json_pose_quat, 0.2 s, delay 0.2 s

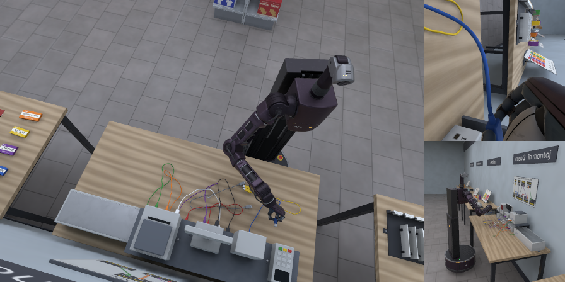R 538 -123 928, 72 -5 -70, 7 100 0, 4, tips 17 28 91, 15 50 92, 6 38 53, -9 36 47, -18 35 43. Base. Camera 710 -517 2210, -43 5 -90, 0 100 6
{"arm": {"position": [0.538, -0.123, 0.928], "rotation": [0.390, 0.032, 0.920, -0.015], "gripper": 0.004, "thumb": [0.017, 0.028, 0.091], "index": [0.015, 0.050, 0.092], "middle": [0.006, 0.038, 0.053], "ring": [-0.009, 0.036, 0.047], "little": [-0.018, 0.035, 0.043]}, "base": [0.000, 0.000, 0.000]}

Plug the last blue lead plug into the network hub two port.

{"arm": {"position": [0.587, -0.120, 0.868], "rotation": [0.391, 0.104, 0.914, -0.046], "gripper": 0.000, "thumb": [0.018, 0.052, 0.072], "index": [0.021, 0.028, 0.075], "middle": [0.006, 0.037, 0.054], "ring": [-0.009, 0.036, 0.048], "little": [-0.018, 0.035, 0.044]}}
